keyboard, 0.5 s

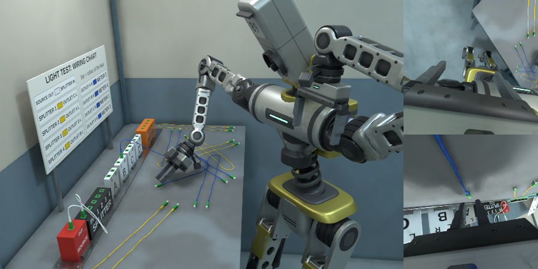R -175 691 1223, -67 57 -47, 57 0 -82, 22. L 257 339 809, -10 100 0, -50 -5 86, 110. Base. Camera 726, -1 39 92, 100 3 0

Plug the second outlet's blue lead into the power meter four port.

R> f16 x22
